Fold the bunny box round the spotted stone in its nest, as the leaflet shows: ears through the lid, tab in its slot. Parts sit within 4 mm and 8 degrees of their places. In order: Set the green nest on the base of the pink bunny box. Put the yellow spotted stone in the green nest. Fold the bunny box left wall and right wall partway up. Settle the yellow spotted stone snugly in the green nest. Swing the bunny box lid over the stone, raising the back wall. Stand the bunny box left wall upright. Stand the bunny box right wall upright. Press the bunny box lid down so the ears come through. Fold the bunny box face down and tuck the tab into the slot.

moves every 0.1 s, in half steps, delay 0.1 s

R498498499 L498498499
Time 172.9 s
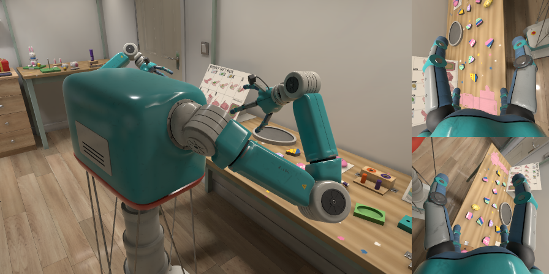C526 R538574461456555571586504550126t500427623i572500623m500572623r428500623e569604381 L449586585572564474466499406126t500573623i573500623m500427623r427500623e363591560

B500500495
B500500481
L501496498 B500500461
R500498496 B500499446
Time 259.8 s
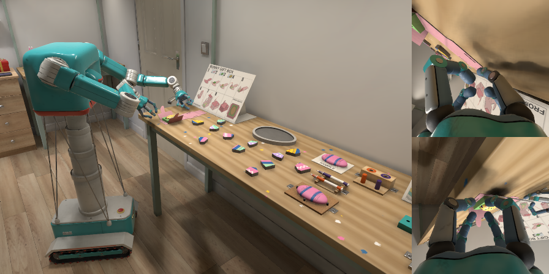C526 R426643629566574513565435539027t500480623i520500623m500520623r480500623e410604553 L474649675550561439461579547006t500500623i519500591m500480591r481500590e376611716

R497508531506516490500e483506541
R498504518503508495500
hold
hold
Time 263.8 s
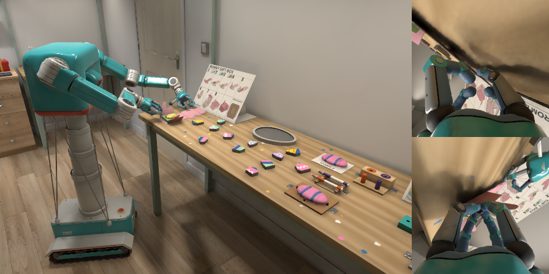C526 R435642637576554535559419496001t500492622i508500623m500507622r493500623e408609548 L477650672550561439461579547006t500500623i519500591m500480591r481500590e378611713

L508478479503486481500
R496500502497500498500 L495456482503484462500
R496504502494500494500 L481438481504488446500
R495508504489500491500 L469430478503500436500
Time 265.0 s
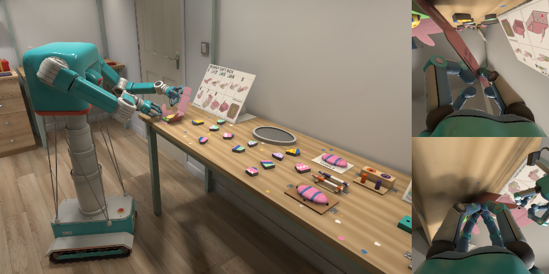C526 R435645638577554535558419497001t500492622i508500623m500507622r493500623e407609550 L466624657572505431555556561006t500500623i519500591m500480591r481500590e358626715

R510494485539500532500e498512440 L469482474538524444500
R510496485539500532500e497510441 L469484474539524446500
R510498485537500531500e491512442 L469488474539524446500
R509500486532500528500e486512451 L469490474539524446500
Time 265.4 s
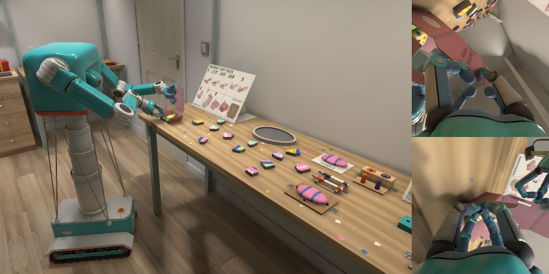C526 R437644635564557551574437477001t500492622i508500623m500507622r493500623e407612538 L459621652559500419580511559006t500500623i519500591m500480591r481500590e357629710

R506502490527500522500e488510464 L471492475540524447500
R503502492518500513500 L471494475540526447500
L472498477539526449500
L475500479541526450500
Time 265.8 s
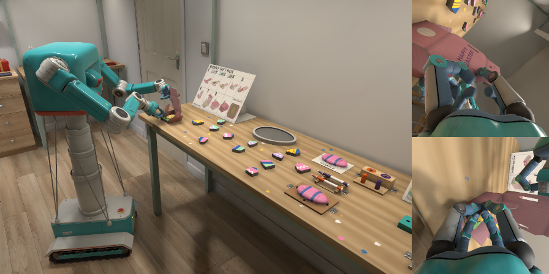C526 R439644633557556560582452468001t500492622i508500623m500507622r493500623e405614529 L453620646544505410584462539006t500500623i519500591m500480591r481500590e359629709

L477502481541526450500
R497500501498500499500 L479504484537522457500e514490504
R496500502495500497500 L485504490528516468500
R496500502495500497500 L490500494517510480500
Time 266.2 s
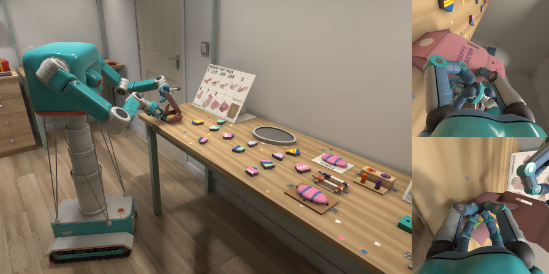C526 R438644633557556559581451468001t500492622i508500623m500507622r493500623e405614529 L448622642532519407569429510006t500500623i519500591m500480591r481500590e362626711

hold
L498498499501502498500
hold
hold
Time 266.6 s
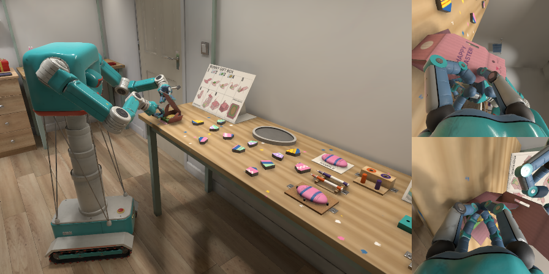C526 R438644634558557559581450469001t500492622i508500623m500507622r493500623e405614530 L447622641530522407565424503006t500500623i519500591m500480591r481500590e363625712

R497500501498500499500
R496500502495500497500
R496500502492500495500
R496500502
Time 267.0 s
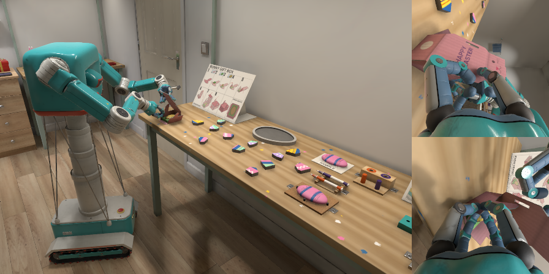C526 R438644634559557557580448470001t500492622i508500623m500507622r493500623e405613531 L448622641530522407565424504006t500500623i519500591m500480591r481500590e363625712

hold
hold
L495498497504500498500t500499499
Ri483500490m500483489r516500490 L492500495509502494500
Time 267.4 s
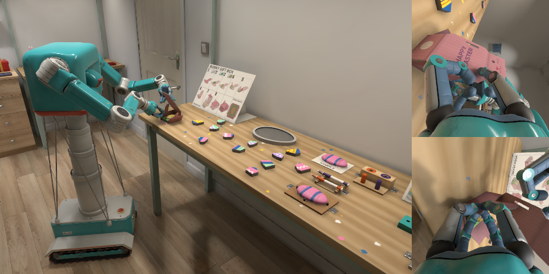C526 R438644634560557556579446471001t500492622i508500623m500507622r493500622e405613532 L447622641531522407565424504006t500500623i519500591m500480591r481500590e363625712

L485504493514504492500
L484506492517502492500
L486506491513500494500
L490504494508500498500
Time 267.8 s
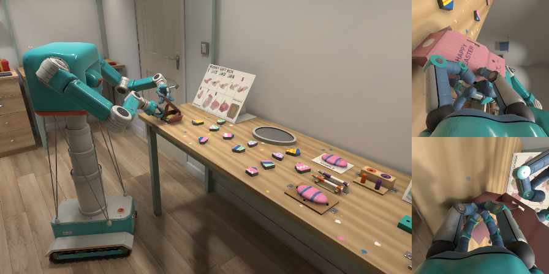C526 R438644634560557556579446471001t500492622i508500623m500507622r493500623e405613532 L445624639531530410561421494006t500500623i519500591m500480591r481500590e363624713

L493500496504500500500
L497498498
hold
hold
L495500497504498500500
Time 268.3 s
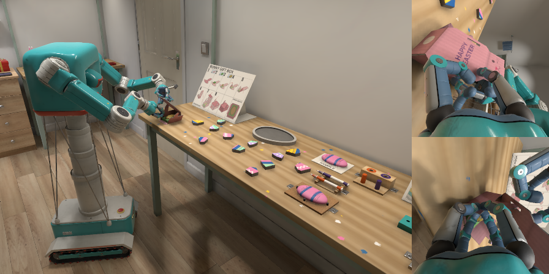C526 R438644634560557556579446471001t500492622i508500623m500507622r493500623e405613532 L444625639531532411561421492006t500500623i519500591m500480591r481500590e362624714

L488504493508496498500
L483510489513494499500
L481514485516492501500t500500501
L484512488514492500500
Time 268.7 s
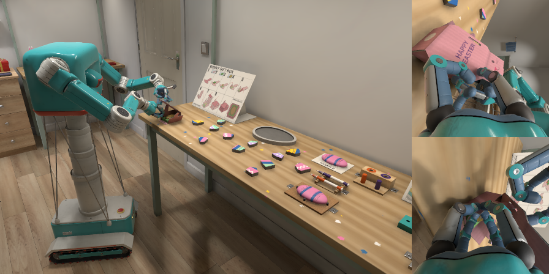C526 R438644634560557556579446471001t500492622i508500623m500507622r493500623e405613532 L442626637533537413561421489006t500500623i519500591m500480591r481500590e361624715

L490510494510496499500
L500498500500502500500
L506486506493506500500
L512482510487506501500
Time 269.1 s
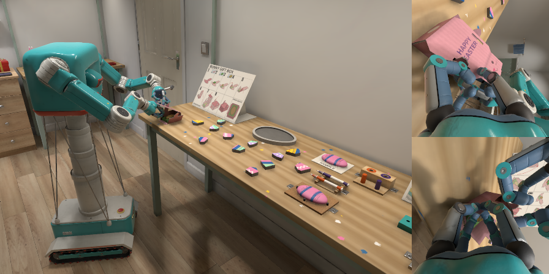C526 R438644634560557556579446471001t500492622i508500623m500507622r493500623e405613532 L440628636536543417561422486006t500500624i519500591m500480591r481500590e361623716

L516484515486506500500
L516490515488504500500t500500499
L515496514490502501500
Rt500510494m499482488 L512498510493502500500
